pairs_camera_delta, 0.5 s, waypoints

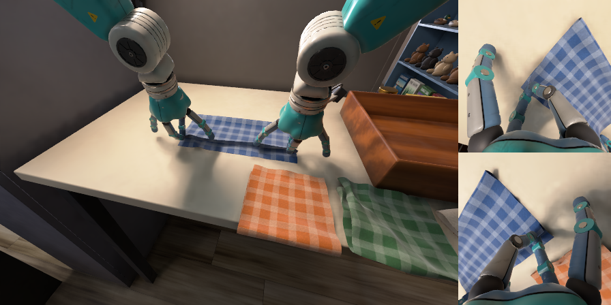R 139 -11 409, 7 56 82, -24 81 -54, 0, tips 0 -5 124, 76 0 122, 0 3 126, -76 0 122. L -117 -50 453, 7 56 83, 21 -82 54, 0, tips 0 -1 123, 76 0 122, 0 -8 126, -75 0 122. Base. Head 14 40. Camera 281, 0 -76 -65

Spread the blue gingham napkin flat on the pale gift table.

R: position x=+0 y=+6 z=+0 rotation rx=-0.1 ry=+0.0 rz=+0.0 thumb thumb_x=+0 thumb_y=+18 thumb_z=-10 middle middle_x=+0 middle_y=-28 middle_z=-17 ring ring_x=+0 ring_y=+0 ring_z=+0 | L: position x=-2 y=+7 z=+1 grip=+1 thumb thumb_x=+0 thumb_y=-14 thumb_z=-10 index index_x=+0 index_y=+0 index_z=+0 middle middle_x=+0 middle_y=+26 middle_z=-17 ring ring_x=-1 ring_y=+0 ring_z=+0 | base forward=-1 left=+0 turn_left=+0.0 | head pan=+0.0 tilt=-0.1
